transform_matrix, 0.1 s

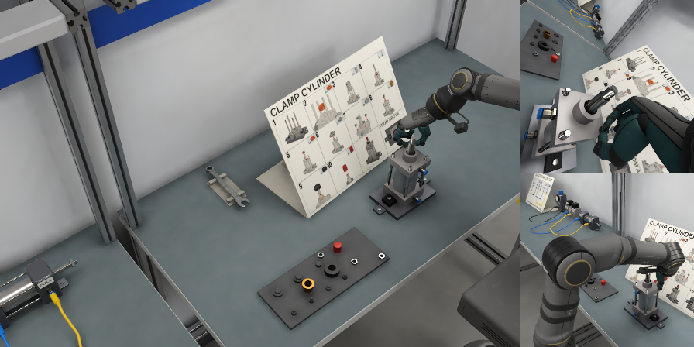R 489 52 138, 0 0 -100, 71 70 0, 3, tips 15 27 91, 16 48 92, 5 38 60. Base. Camera -191 990 1220, 56 -40 -72, -61 -79 -3
matrix: -0.702 0.712 0.002 0.489 0.712 0.702 0.001 0.052 -0.001 0.003 -1.000 0.138; gripper: 0.003; thumb: 0.015 0.027 0.091; index: 0.016 0.048 0.092; middle: 0.005 0.038 0.060
base: 0.000 0.000 0.000

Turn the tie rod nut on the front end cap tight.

matrix: -0.702 0.712 0.002 0.489 0.712 0.702 0.001 0.052 -0.001 0.002 -1.000 0.138; gripper: 0.007; thumb: 0.016 0.025 0.090; index: 0.014 0.053 0.091
